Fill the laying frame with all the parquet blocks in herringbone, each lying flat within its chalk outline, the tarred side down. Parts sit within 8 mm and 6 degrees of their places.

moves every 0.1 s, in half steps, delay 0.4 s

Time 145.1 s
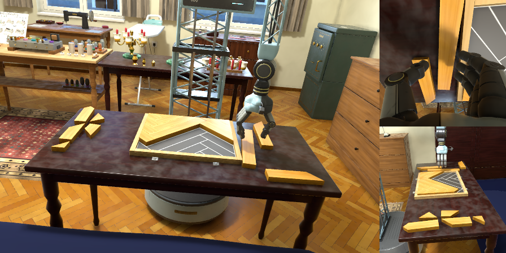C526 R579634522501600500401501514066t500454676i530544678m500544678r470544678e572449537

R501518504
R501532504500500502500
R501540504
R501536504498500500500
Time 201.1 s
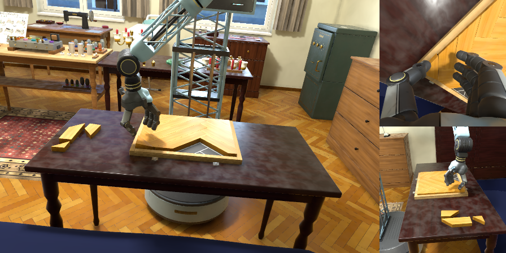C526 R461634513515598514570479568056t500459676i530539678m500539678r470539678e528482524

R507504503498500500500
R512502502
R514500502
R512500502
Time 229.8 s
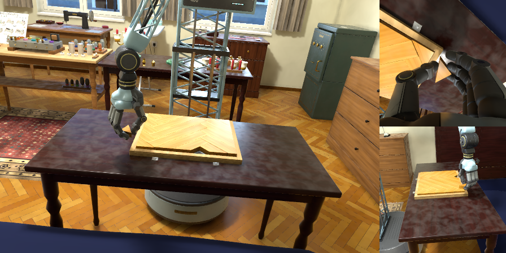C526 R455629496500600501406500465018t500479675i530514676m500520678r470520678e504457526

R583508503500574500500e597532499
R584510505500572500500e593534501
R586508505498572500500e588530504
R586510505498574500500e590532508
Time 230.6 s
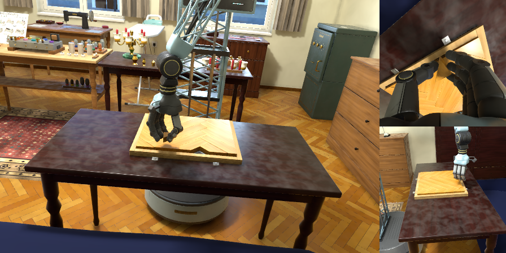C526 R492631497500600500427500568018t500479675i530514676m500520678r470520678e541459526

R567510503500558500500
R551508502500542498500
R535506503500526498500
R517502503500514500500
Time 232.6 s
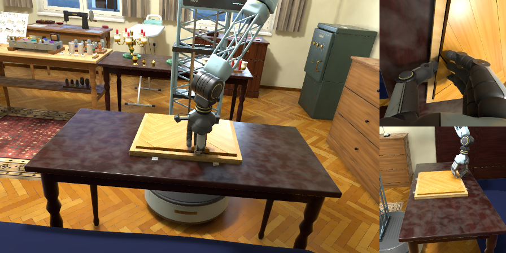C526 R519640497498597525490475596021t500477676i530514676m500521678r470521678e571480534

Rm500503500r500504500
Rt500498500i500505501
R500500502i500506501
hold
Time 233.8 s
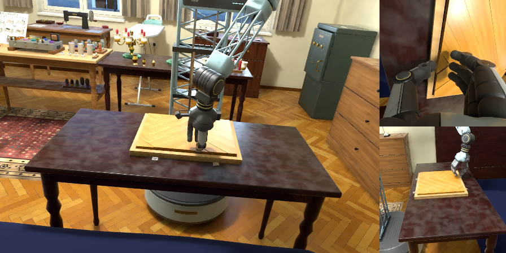C526 R520635497497597525490475596030t500472676i530526678m500526678r470526678e573478534

R568452597491486497500t500488500i500512500m500512500r500512500
R568454598491486497500t500488500i500512500m500512500r500512500
R568458598491488497500t500488500i500512500m500512500r500512500
R566462599491488497500t500487500i500512500m500512500r500512500e524438535
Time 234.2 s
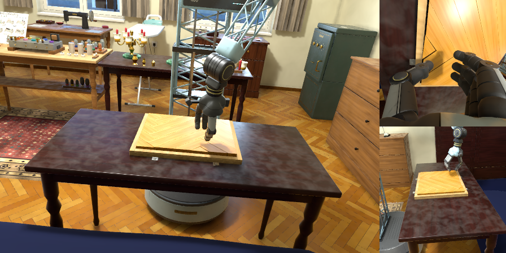C526 R529626510497598520484479597048t500464676i530534678m500534678r470535678e581464539

R563470593491488497500t500487500i500512500m500512500r500512500e523452533
R561478590493488497500t500489500i500510500m500510500r500510500e527466532
R556482584493490497500e539482538
R553484579493490497500e554492548
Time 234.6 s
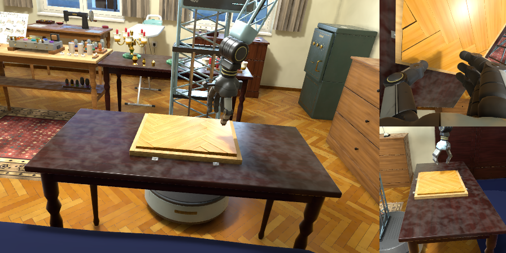C526 R545615532497599512473488596079t500448676i530550678m500550678r470550678e588439549

R553486577493490497500e555496550
R551490577493490497500e555498554
R549490577493490497500e558502562
R543492568495492497500e545500552
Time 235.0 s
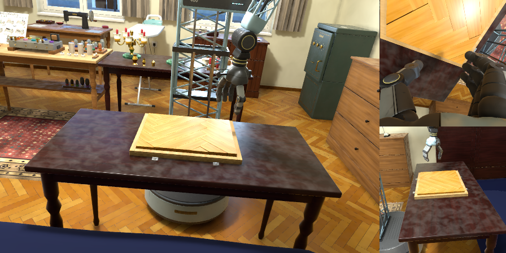C526 R556610547497600506466493594097t500439676i530559678m500560678r470560678e594432557

R533494552498494498500
R517500532
R506502513500500498500
R501502506
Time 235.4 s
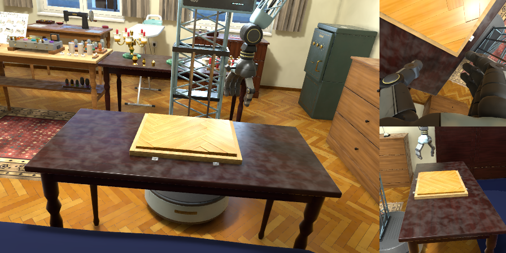C526 R569607564500600501459499591099t500438676i530560678m500560678r470560678e616433579

hold
hold
hold
hold
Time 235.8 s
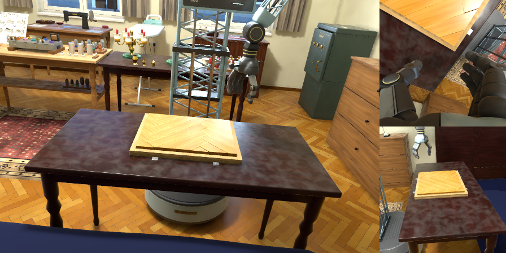C526 R571607567500600500458500591099t500438676i530560678m500560678r470560678e619433584

R501504506
hold
hold
hold
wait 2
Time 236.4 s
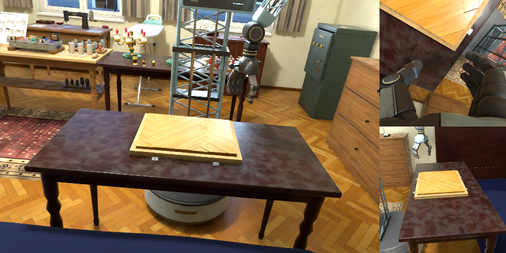C526 R571607568500600500458500591099t500438676i530560678m500560678r470560678e619433584

hold
hold
hold
hold
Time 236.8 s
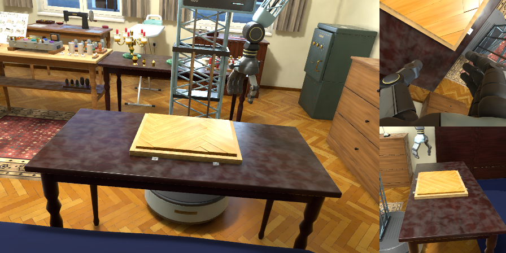C526 R571607568500600500458500591099t500438676i530560678m500560678r470560678e619433584

hold
hold
hold
hold
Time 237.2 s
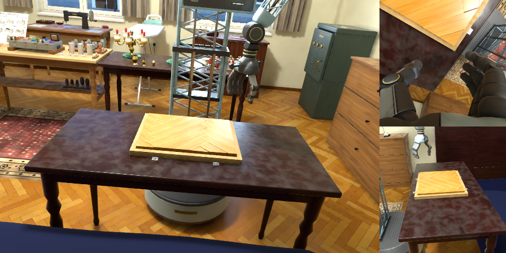C526 R571607568500600500458500591099t500438676i530560678m500560678r470560678e619433584

done
